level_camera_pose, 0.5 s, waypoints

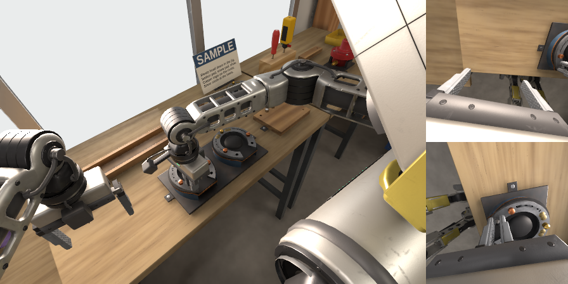R -88 512 345, 0 100 0, -69 0 73, 13. L -248 415 193, 0 100 0, 85 0 53, 110. Base. Camera 582, -4 72 70, 100 6 0
R478628336500600500431500573013 L438604298500600500585500553110 B500500500

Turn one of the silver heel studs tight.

R478628336500600500431500572027
